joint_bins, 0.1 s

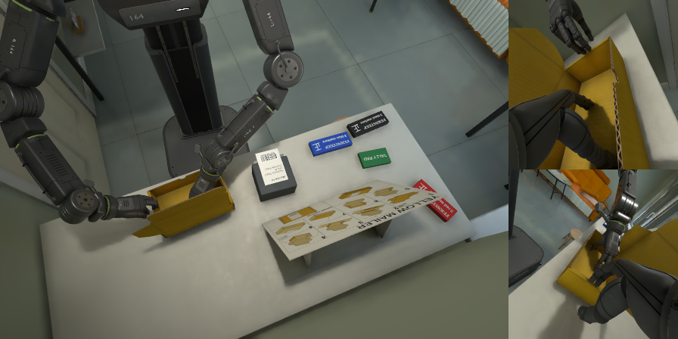R joints 48 40 -69 66 104 -62 -86, 502 -201 840, 0 1 -100, -7 100 1, 44, tips 13 14 104, 20 70 105, 6 72 104, -8 34 54, -18 33 49. L joints 46 18 -89 73 36 -31 23, 483 -27 773, 2 -1 -100, -64 77 -2, 81, tips 15 8 103, 20 -88 105, 6 -89 105, -8 -34 56, -18 -33 50. Torso joints 824. Base. Camera 822 64 1740, -37 10 -92, 24 97 0

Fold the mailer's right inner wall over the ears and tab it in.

128 131 128 135 126 131 136 5 128 131 126 128 124 127 128 125 127 128 128 127 128 128 128 128 128 128 128 128 128 128 219 128 128 128 128 128 128 128 128 128 128 128 128 128 128 128 128 128 128 128
